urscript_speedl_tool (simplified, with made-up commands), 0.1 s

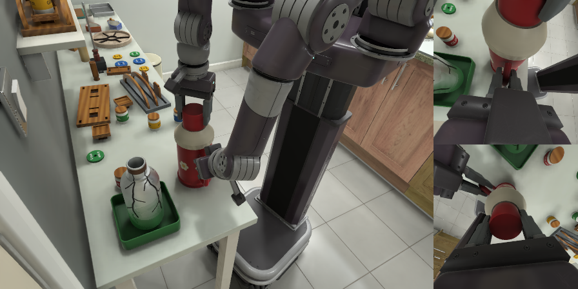R -41 424 580, -1 100 0, -96 -1 28, 59. L -9 529 510, -31 69 65, 90 0 43, 18. Base. Camera 1454, 3 67 74, 100 -4 0

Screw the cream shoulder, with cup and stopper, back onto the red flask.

right: speedl(in_tool([0.000, 0.000, 0.000, 0.00, 0.00, 0.00]), a=5)
right: rq_move(118)
left: speedl(in_tool([0.000, 0.000, 0.000, 0.00, 0.00, 0.00]), a=5)
left: rq_move(254)
set_base([0.000, 0.000, 0.00])
